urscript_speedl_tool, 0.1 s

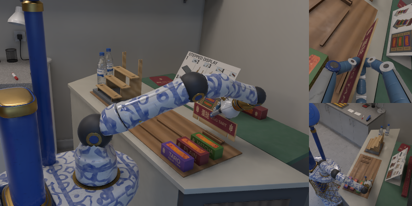R 300 551 1187, -43 64 64, 83 0 56, 0, tips 0 -8 146, 5 5 144, -5 5 144. Base. Camera 675, 2 39 92, 100 -6 0

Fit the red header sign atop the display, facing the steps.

speedl(in_tool([0.225, -0.061, 0.012, 0.07, -0.03, 0.03]), a=5)
rq_move(195)
set_thumb([0.000, 0.000, 0.000])
set_index([0.000, 0.000, 0.000])
set_middle([0.000, 0.000, 0.000])
set_base([0.000, 0.000, 0.00])
